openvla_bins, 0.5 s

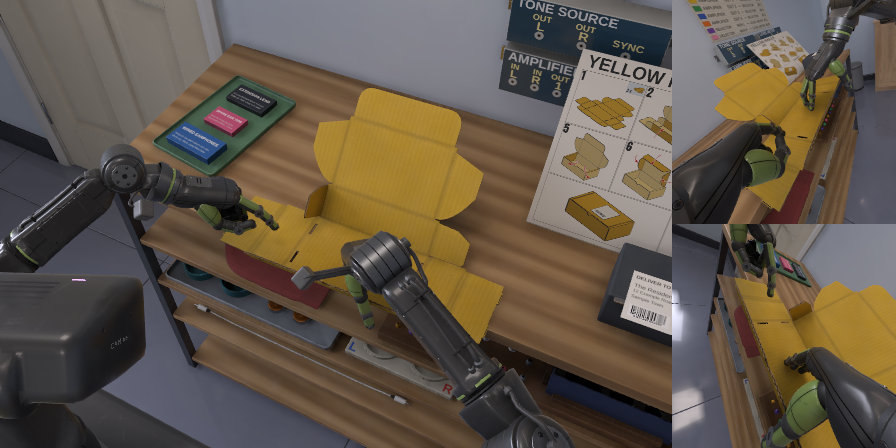R 37 111 1090, 7 68 73, -18 -71 68, 96, tips 11 -11 122, 21 105 125, 5 107 125, -13 107 122, -28 104 102. L -165 21 1157, 34 73 59, -91 42 1, 0, tips 32 -78 94, 29 -110 121, 5 -40 64, -10 -38 59, -22 -37 54. Base. Camera 1704, -6 -64 -76

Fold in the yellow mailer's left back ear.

128 128 128 128 128 128 254 133 127 128 128 128 128 127 128 128 128 128 128 128 128 128 84 153 131 155 174 171 0 128 128 128 128 128 128 128 128 128 128 128 128 128 128 128 128 128 128
